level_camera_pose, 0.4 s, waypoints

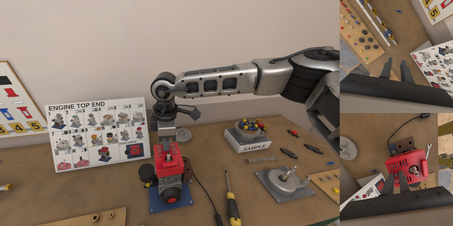R -13 331 304, 0 100 0, 11 0 -99, 15. L -565 227 202, -22 96 20, 60 -3 80, 24. Base. Camera 543, 0 55 83, 100 0 0
R497583326500600500511500401015 L359557301478596520560497580024 B500500500

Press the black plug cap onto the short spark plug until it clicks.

R502576324500600499516500401015
